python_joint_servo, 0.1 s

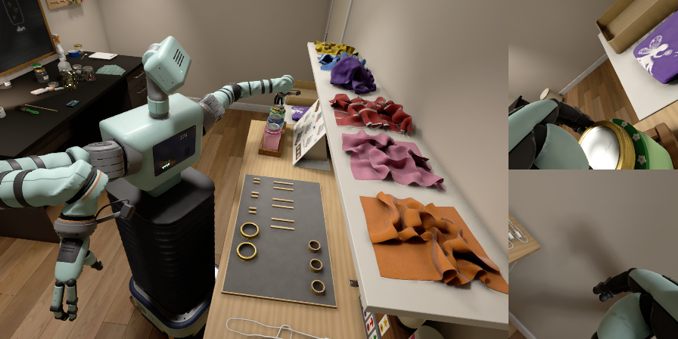R joints 113 117 -85 127 -145 125 -135, 359 -459 321, 0 0 -100, 50 -87 0, 81, tips 13 -10 103, 18 89 104, 3 90 105. L joints -43 69 59 71 81 -119 126, 32 821 150, 0 0 -100, 75 -66 0, 66, tips 14 -1 105, 17 -80 106, 3 -80 105. Torso joints 255. Base. Camera 758 -533 852, -42 67 -61, 81 58 7
right.servo_j([1.964, 2.036, -1.477, 2.222, -2.538, 2.182, -2.364])
right.gripper.move(0.081)
right.move_thumb(0.013, -0.010, 0.103)
right.move_index(0.018, 0.089, 0.104)
right.move_middle(0.003, 0.090, 0.105)
left.servo_j([-0.751, 1.204, 1.026, 1.233, 1.418, -2.076, 2.207])
left.gripper.move(0.066)
left.move_thumb(0.014, -0.001, 0.105)
left.move_index(0.017, -0.080, 0.106)
left.move_middle(0.003, -0.080, 0.105)
torso.move(0.255)
base.move(0.000, 0.000, 0.000)

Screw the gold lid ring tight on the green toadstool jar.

left.servo_j([-0.804, 1.087, 1.120, 1.368, 1.299, -1.828, 1.758])
left.gripper.move(0.051)
left.move_thumb(0.014, -0.023, 0.104)
left.move_index(0.017, -0.065, 0.107)
left.move_middle(0.004, -0.073, 0.105)
